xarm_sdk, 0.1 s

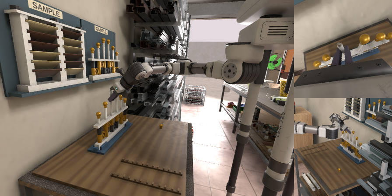R 827 3 247, 69 -14 -71, -19 -98 0, 11. Base. Camera 448 700 447, 24 -94 -24, -96 -26 4
arm.set_servo_cartesian([826.6, 3.2, 246.7, 179.7, -44.9, -10.6])
arm.set_gripper_position(83)
base.move(0.0, 0.0, 0.0)

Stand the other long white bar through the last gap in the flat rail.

arm.set_servo_cartesian([825.7, 3.7, 226.9, 179.7, -44.8, -10.6])
arm.set_gripper_position(4)
base.move(0.1, 0.0, 0.0)
